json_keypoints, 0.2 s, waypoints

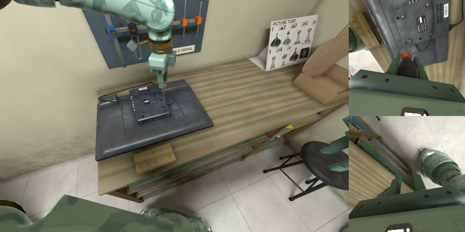R 355 -328 968, -1 1 -100, -100 0 1, 30. L 564 136 957, 2 2 -100, 100 0 2, 35. Base. Head 11 53. Camera 183 15 1263, 59 12 -80, 20 -98 0
{"right": {"points": [355.5, -329.0, 1087.8, 379.8, -328.2, 967.7, 329.9, -328.2, 968.0]}, "left": {"points": [562.5, 133.3, 1076.5, 591.7, 135.5, 956.9, 537.0, 135.6, 956.1]}, "base": [0.0, 0.0, 0.000], "head": [0.200, 0.921]}

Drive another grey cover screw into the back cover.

{"right": {"points": [355.5, -329.6, 1088.1, 379.8, -328.0, 968.0, 330.0, -328.3, 968.2]}, "left": {"points": [561.5, 133.0, 1070.4, 574.3, 135.5, 950.7, 554.3, 135.6, 950.3]}, "base": [0.0, 0.1, 0.000]}
